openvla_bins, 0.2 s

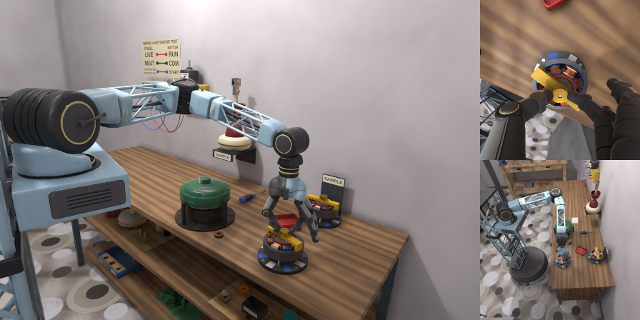R 142 213 925, -2 96 28, 97 9 -22, 25, tips 0 -25 175, 30 94 176, 0 23 178, -30 95 176. Base. Camera 583, 3 -96 -29

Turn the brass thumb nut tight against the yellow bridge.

128 128 128 128 130 128 43 128 125 129 128 128 128 128 133 129 128 128 128 128 128 128
